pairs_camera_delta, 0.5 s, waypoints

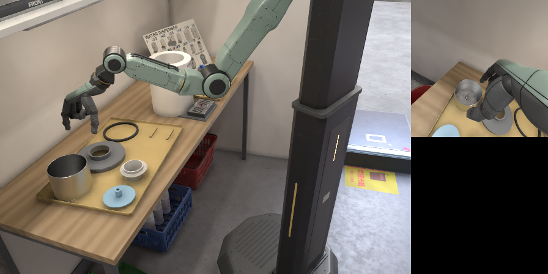R -421 -33 1207, -5 96 27, -95 -12 27, 56, tips 20 5 148, 19 107 150, 8 52 90, -13 48 80. Base. Camera 1683, -4 -83 -55

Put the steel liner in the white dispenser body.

position x=-66 y=+71 z=+53 rotation rx=-2.4 ry=+8.9 rz=+8.0 grip=-1 thumb thumb_x=+0 thumb_y=+0 thumb_z=+0 index index_x=+0 index_y=+0 index_z=+0 middle middle_x=+0 middle_y=+0 middle_z=+0 ring ring_x=+0 ring_y=+0 ring_z=+0 | base forward=+0 left=+0 turn_left=+0.0
